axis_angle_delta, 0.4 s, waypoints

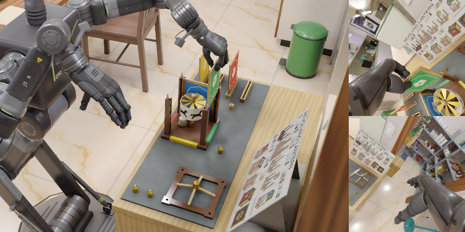R 415 -360 1366, 0 0 -100, 100 0 0, 96, tips 15 -12 123, 21 106 124, 4 106 125, -13 107 122, -28 104 102. L 539 218 1174, 4 24 -97, -100 3 -3, 1, tips 15 -39 124, 24 -55 125, 6 -55 125, -10 -42 57, -22 -41 53. Base. Camera 867 -1164 2119, -25 73 -64, 94 35 3

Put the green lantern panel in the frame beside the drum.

right position: 0.0 0.0 0.0; rotation: -0.90 -0.39 -0.18 0.1
left position: 0.0 0.0 -9.9; rotation: 0.54 0.84 -0.10 0.2; gripper: 0.0; thumb: 0.1 -0.8 -0.2; index: -0.1 0.4 -0.2; middle: 0.0 0.4 -0.2; ring: 0.0 0.0 0.0; little: 0.0 0.0 0.0
base: 0.0 0.0 0.0
